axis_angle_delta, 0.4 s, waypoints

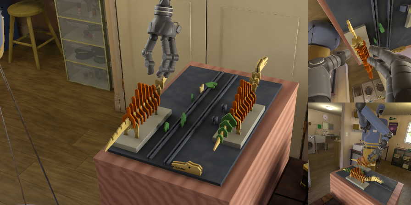R 641 -185 170, -26 -34 -90, 41 -89 22, 41, tips 0 -33 177, 15 31 178, -15 31 178. Base. Camera 284 -1552 927, 20 82 -53, 96 -27 -5

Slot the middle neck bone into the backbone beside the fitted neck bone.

position: -0.5 -1.2 1.2; rotation: -0.04 -0.32 -0.95 19.4; gripper: 6.3; thumb: 0.0 -1.1 0.0; index: 0.0 1.1 0.0; middle: 0.0 1.1 0.0
base: 0.0 0.0 0.1
